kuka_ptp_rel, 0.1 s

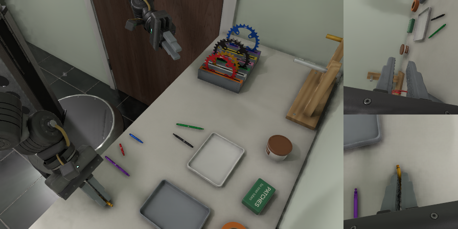R joints 75 92 -122 106 -13 -36 -55, 369 -673 19, 47 -38 -80, -62 -78 1, 5. L joints 76 -17 -133 59 28 -17 -166, 573 -303 135, 42 -89 -17, -13 13 -98, 20. Torso joints 758. Camera 527 -906 594, 3 63 -78, 100 -8 -3

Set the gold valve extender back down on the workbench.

R: PTP_REL {A1 -0.13, A2 -0.08, A3 -0.11, A4 -0.15, A5 0.27, A6 0.08, A7 -0.05}
R: GRIP(19.5)
